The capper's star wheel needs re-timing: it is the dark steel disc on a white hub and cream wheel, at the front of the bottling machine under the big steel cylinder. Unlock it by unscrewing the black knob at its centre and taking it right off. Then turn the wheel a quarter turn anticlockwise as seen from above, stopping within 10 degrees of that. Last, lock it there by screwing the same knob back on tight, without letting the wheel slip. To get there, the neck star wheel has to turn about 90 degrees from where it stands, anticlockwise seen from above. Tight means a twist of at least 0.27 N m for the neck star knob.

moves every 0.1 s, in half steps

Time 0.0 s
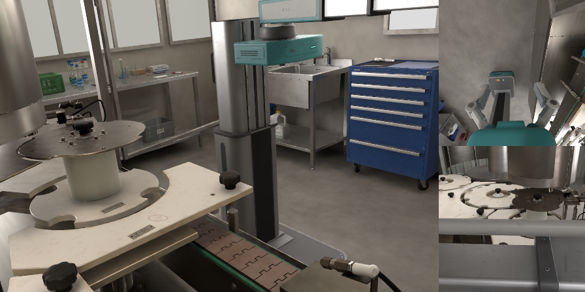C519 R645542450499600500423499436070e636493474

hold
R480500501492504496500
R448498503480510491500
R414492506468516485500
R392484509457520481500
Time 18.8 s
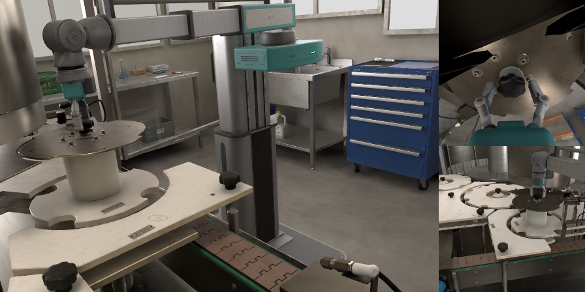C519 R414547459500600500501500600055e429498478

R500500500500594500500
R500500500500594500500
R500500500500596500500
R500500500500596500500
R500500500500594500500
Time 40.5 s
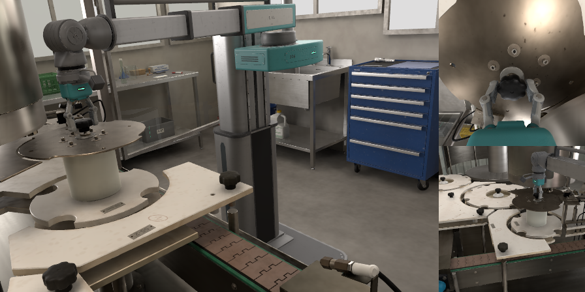C519 R414547459500600500442500418044e429499478

hold
hold
R498502498500500500500
hold
hold
hold
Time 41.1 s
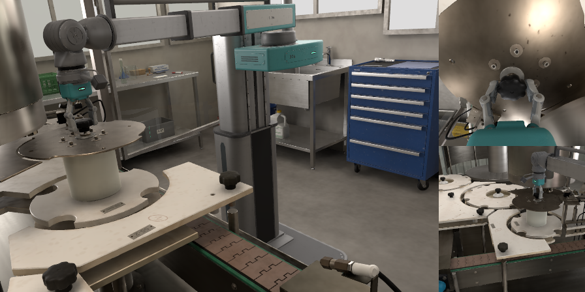C519 R414547459500600500445500417044e429499478

R498502500500502500511
R496502502500512500500
R496502502502544500500
R500498502502576500500
R502498500500590500500
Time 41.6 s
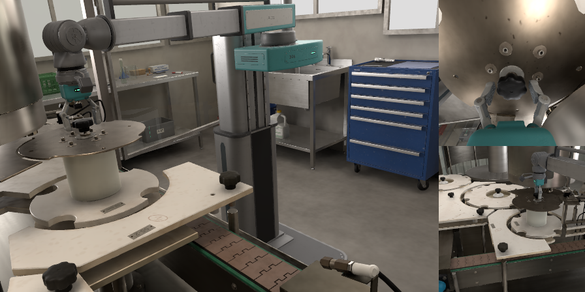C519 R414547459500600500416500446056e429499478

R500500498500594500500
R500500500500596500500
R500498502502596500500
R500500500502594500500
R500500498500594500500
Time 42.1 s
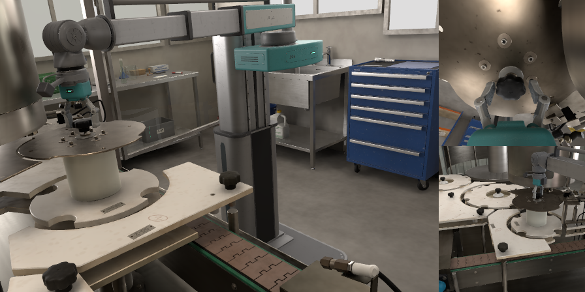C519 R414547459500600500405500532056e429499478

R502500500500594500500
R502500502500594500500
R500500500500594500500
R500500500500594500500
R500500500500594500500
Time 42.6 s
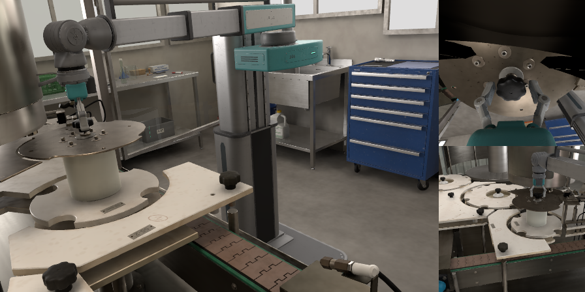C519 R414547459500600500466500594056e430499479

R500500500500594498500
R500500500500594498500
R500500500502594500500
R500500500502594500500
R500500500500594500500
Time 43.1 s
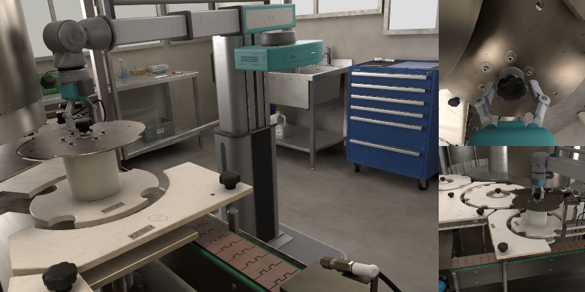C519 R414547459500600500545500589056e429499478

R500500500500594500500
R500500500500594500500
R500500500500594500500
R500500500500594500500
R500500500500594500500
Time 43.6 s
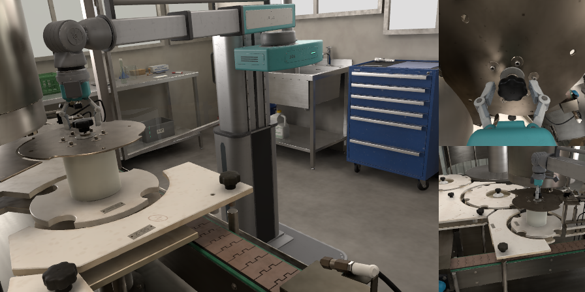C519 R414547459500600500599500513056e429499479

R500500500502592500482
R500500500502566500500
R500500500500528500500
R500500500498478500500
R498500500498430500500
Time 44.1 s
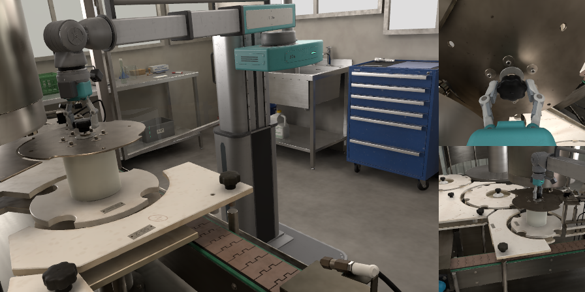C519 R414547459500600500598500481045e429499479

R498500500500408500500
R498500500500404500500
R498500500500402500490
R498500500500402500500
R498500500500400500500
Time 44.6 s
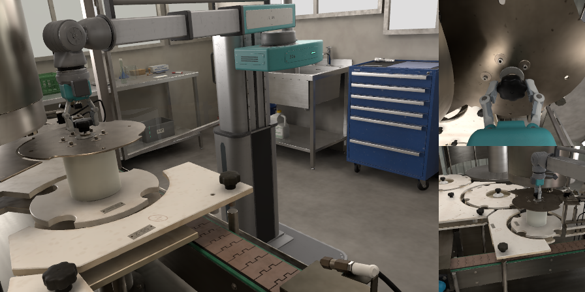C519 R414547459500600500571500571045e429499478

R500500500500400500500
R500500500498402500500
R500502502498402500500
R500502502498402500500
R500500502498402500500
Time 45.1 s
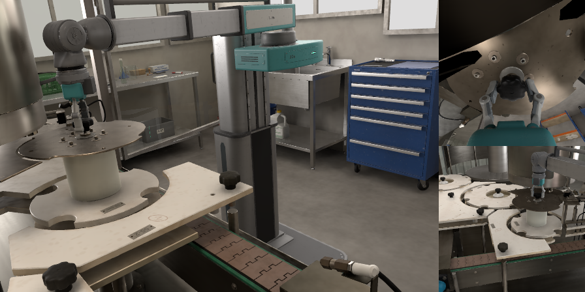C519 R414547459500600500487500599045e429499478

R500500502500402500500
R500500502500402500500
R500500502500402500500
R500502502498402500500
R500502502498402500500
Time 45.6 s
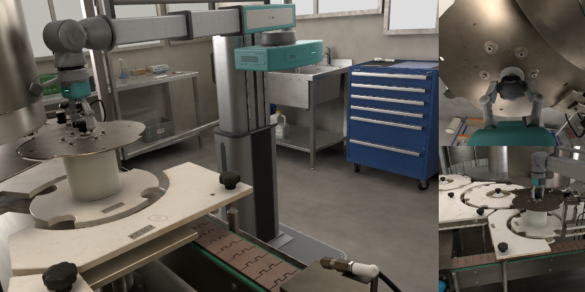C519 R414547459500600500419500558045e429499478

R498502502500400500500
R498502504500402500500
R498502504500402500500
R498502504500400500500
R498502504500400500500
